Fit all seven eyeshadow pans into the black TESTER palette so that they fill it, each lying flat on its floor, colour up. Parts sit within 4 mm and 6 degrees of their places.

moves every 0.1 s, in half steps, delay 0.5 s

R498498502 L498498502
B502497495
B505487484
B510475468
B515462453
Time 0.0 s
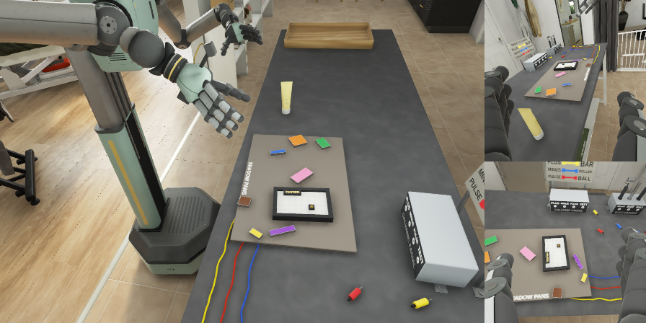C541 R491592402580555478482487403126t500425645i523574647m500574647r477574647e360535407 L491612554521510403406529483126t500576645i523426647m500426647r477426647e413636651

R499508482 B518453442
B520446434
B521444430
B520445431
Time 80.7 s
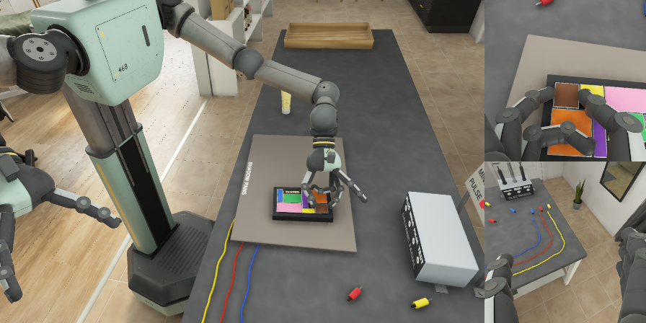C541 R429592314563555446442487420126t500425645i523574647m500574647r477574647e313535375 L544663393492570429400499510026t500523645i523396628m500480647r477522598e497608497

L498492504
L498484504
L499474510
L499464520498500500500
L500454542494500500500
L504448564490500501500
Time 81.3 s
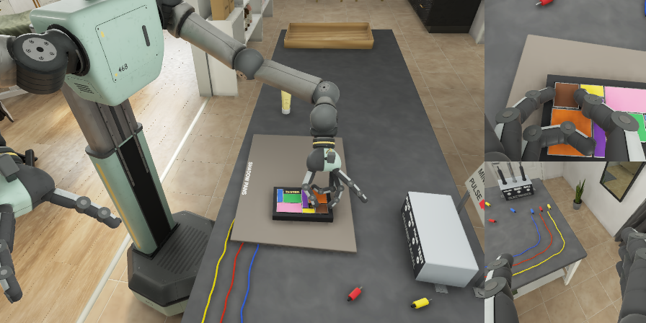C541 R429592314563555446442487420126t500425645i523574647m500574647r477574647e313535375 L544663393492570429400499510021t500520645i523396628m500480647r477522598e497608497

L505450586486500501500
L507450598484502501500e507526590
L507454594486502501500e511508596
L504458582488500501500e513498587
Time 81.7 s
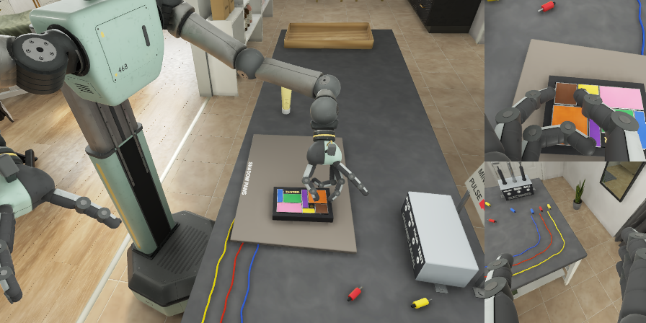C541 R429592314563555446442487420126t500425645i523574647m500574647r477574647e313535375 L544657395492569428400499509021t500520645i523396628m500480647r477522598e498608499

L501472558492500500500e508494566
L500482536494502500500e508490544
L499490516e505492520
L500496506
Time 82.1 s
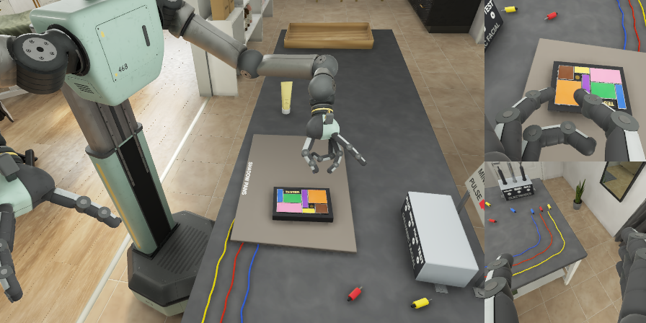C541 R429592315563555446442487420126t500425645i523574647m500574647r477574647e313535375 L546646413493562422400500509021t500520645i523396628m500481647r477522598e499616516

hold
hold
hold
L498498504
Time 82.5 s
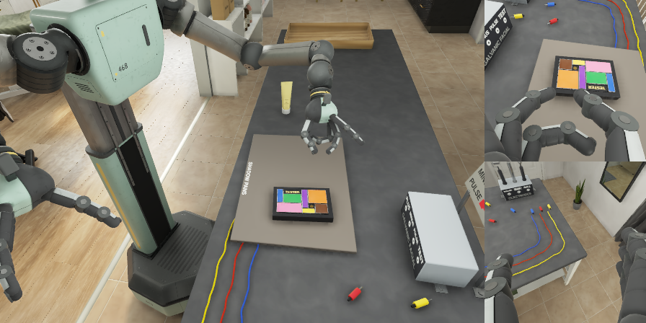C541 R429592315563555446442487420126t500425645i523574647m500574647r477574647e313535375 L547641424492558419400500510021t500520645i523396628m500481647r477522598e501616532

hold
hold
hold
hold
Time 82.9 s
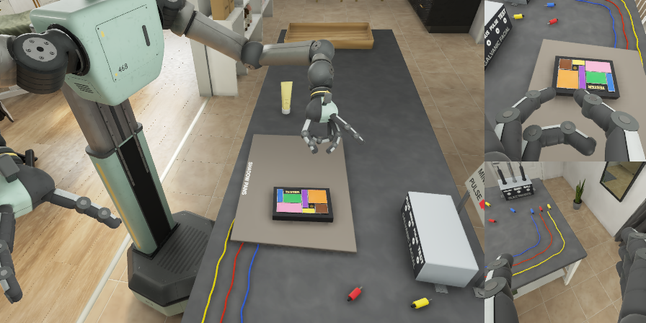C541 R429592314563555446442487420126t500425645i523574647m500574647r477574647e313535375 L547641424492557419401500510021t500520645i523396628m500481647r477522598e501615532

hold
hold
hold
hold
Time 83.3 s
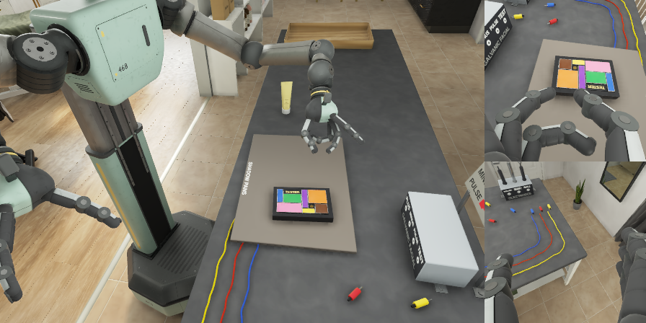C541 R429592314563555446442487420126t500425645i523574647m500574647r477574647e313535375 L547641424492557419401500510021t500520645i523396628m500481647r477522598e501615532

hold
hold
hold
hold
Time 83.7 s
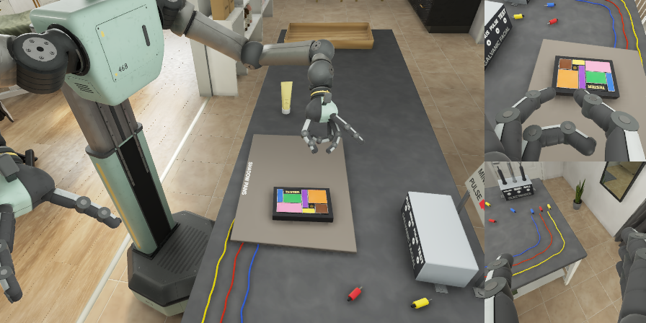C541 R429592314563555446442487420126t500425645i523574647m500574647r477574647e313535375 L547641424492557419401500510021t500520645i523396628m500481647r477522598e501615532

done
